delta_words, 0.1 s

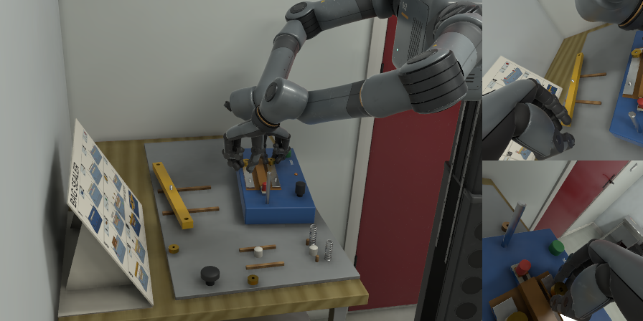R 108 749 1562, -1 100 0, 84 0 54, 17, tips 17 31 123, 25 64 125, 6 64 124, -13 41 64. L 29 633 1281, 1 100 0, 84 -1 -55, 12, tips 16 -33 124, 25 -61 125, 6 -61 124, -13 -40 67. Base. Camera 840, 1 44 90, 100 -3 0

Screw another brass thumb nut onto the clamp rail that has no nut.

R right 1 up 1 cw 26 close 16t502511497i500494498m500497499r500500497 L right 1 open 1t500500500i500500500m500500500r500500499
